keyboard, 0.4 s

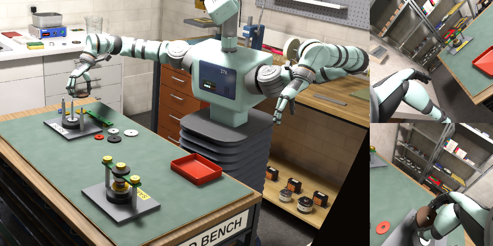R -348 595 1593, 16 97 -19, -74 -1 -68, 48, tips 12 9 104, 20 68 106, 5 70 105. L 333 485 1225, 0 100 0, 65 0 76, 81, tips 13 10 103, 18 -89 104, 3 -90 105. Camera 767, 3 40 92, 100 -7 0

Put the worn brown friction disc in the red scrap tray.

R> d78 r1 s46 i1 j1 x15
